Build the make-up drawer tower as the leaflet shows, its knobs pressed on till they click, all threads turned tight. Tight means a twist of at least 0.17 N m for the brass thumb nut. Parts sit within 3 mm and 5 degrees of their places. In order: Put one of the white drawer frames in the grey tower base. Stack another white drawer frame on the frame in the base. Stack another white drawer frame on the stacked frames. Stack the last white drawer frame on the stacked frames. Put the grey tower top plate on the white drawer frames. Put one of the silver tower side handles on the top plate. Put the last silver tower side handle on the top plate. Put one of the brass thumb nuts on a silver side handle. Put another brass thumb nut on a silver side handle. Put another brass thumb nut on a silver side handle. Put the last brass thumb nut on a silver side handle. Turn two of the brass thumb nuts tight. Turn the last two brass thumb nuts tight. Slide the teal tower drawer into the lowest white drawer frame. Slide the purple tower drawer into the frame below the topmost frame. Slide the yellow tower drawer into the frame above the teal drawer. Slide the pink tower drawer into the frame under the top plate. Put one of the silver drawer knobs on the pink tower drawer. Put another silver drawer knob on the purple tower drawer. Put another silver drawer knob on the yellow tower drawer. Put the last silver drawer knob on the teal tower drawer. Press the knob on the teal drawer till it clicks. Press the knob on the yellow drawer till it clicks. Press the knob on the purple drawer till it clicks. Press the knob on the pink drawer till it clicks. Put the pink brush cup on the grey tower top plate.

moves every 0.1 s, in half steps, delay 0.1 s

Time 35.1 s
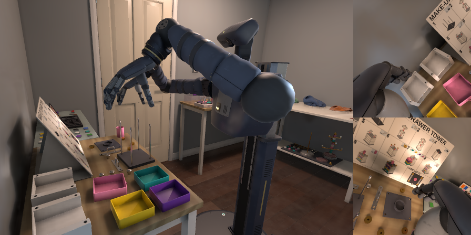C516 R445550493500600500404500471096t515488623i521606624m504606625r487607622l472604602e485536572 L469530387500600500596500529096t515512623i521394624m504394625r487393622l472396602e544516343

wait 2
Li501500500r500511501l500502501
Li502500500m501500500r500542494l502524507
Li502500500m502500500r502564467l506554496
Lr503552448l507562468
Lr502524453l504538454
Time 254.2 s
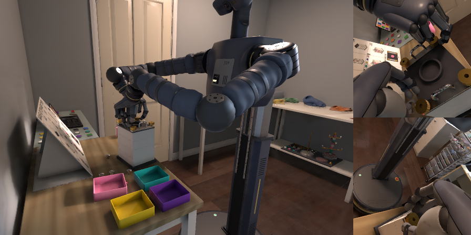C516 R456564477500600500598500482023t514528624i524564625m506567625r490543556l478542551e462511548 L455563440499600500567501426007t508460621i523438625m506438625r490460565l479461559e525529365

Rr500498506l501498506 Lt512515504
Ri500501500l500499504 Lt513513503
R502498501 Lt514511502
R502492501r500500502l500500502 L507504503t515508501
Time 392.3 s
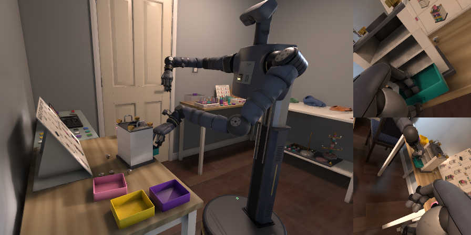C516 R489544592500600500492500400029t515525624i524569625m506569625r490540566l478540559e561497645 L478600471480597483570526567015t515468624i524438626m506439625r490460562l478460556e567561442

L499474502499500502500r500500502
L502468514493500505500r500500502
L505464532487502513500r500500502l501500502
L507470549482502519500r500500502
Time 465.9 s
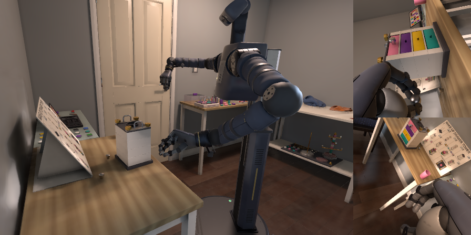C516 R485544621500600500466500406029t515525624i524569625m506569625r490540566l478540559e568497652 L492586432422539451560526425012t515468624i523441626m506441626r490457556l478458551e571522378

L503480587488500516500
L481484585491500511500e492584545
L464486587495500506500e479584552
L447488588
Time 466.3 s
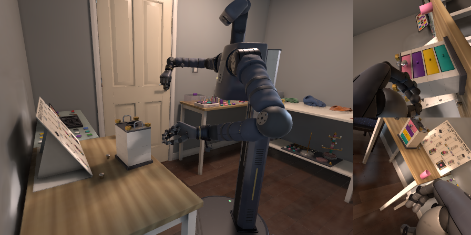C516 R485544621500600500466500406029t515525624i524569625m506569625r490540566l478540559e568497652 L491582450419526447558526423012t515468624i523441626m506441626r490457556l478458551e573540386

L440490588
L437490585
L443492567
L455500531
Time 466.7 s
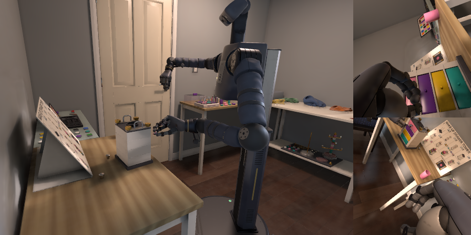C516 R485544621500600500466500406029t515525624i524569625m506569625r490540566l478540559e568497652 L479579468419525447558526423012t515468624i523441626m506441626r490457556l478458551e566557400

L473504502
L488504493
hold
hold
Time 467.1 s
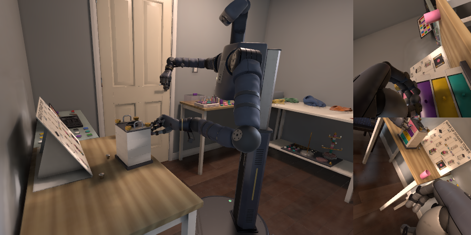C516 R485544620500600500466500406029t515525624i524569625m506569625r490540566l478540559e568497652 L473580469419525447558526423012t515468624i523441626m506441626r490457556l478458551e562561405

hold
hold
hold
L498504499
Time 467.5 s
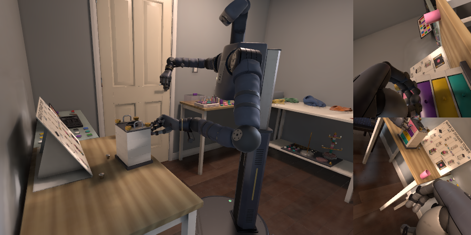C516 R485544621500600500466500406029t515525624i524569625m506569625r490540566l478540559e568497652 L473580470419525448558526423012t515468624i523441626m506441626r490457556l478458551e562561404

L496508499499502502500t501482494m499508497
L493512499
L490514497499502502500
L488512496
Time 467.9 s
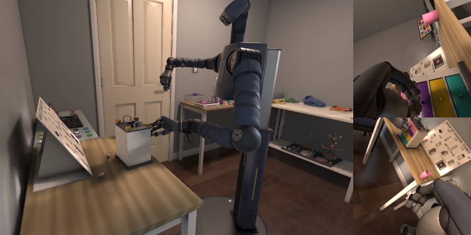C516 R485544621500600500466500406029t515525624i524569625m506569625r490540566l478540559e568497652 L472582469418525448557526422012t514467624i523441626m506441626r490457556l478458551e562561405

L488508493499500502500
L489502491e491494495
L492500494
L495500493
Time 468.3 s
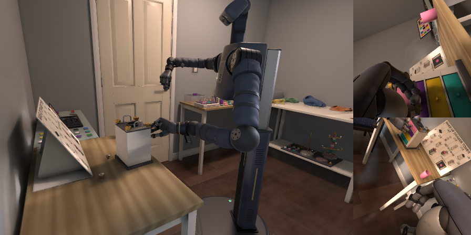C516 R485544621500600500466500406029t515525624i524569625m506569625r490540566l478540559e568497652 L470583468418523448557526422012t514467624i523441626m506441626r490457556l478458551e560560404

hold
hold
hold
Lt500491497i499505498m500504498
Lt500499500i500501500m500501500
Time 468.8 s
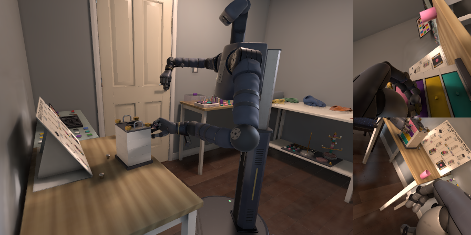C516 R485544621500600500466500406029t515525624i524569625m506569625r490540566l478540559e568497652 L469583467418523448557526422012t514467624i523441626m506441626r490457556l478458551e560560404

Lt500502500i500498500m500498500
L500500500t500502500i500497500m500497500
Lt500503500i500496500m500496500
Lt500504500i500495500m500495500r500501502l500501501
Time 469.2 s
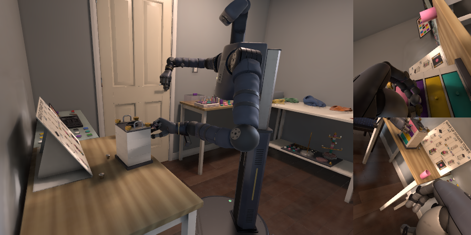C516 R485544621500600500466500406029t515525624i524569625m506569625r490540566l478540559e568497652 L469583467418523448557526422017t514470625i524438626m506438626r490457556l478458551e560560404

Lt500502500r500503503l501503503
Lt501500500i500498500m500498499r500502506l500502504
Lr500501504l501502506
Lr500500503
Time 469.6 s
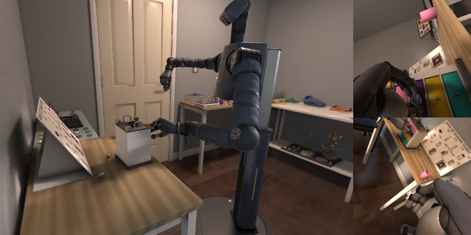C516 R485544621500600500466500406029t515525624i524569625m506569625r490540566l478540559e568497652 L469583468418523448557526422023t515472625i524434626m506434626r490460560l478460554e560560404

L503500502r500500502l501500504
L511500509r500500502l500500502
L525500507503500500500t500503500i500497500m501497500r500500502l500500502
L538500497507496498500r500500502
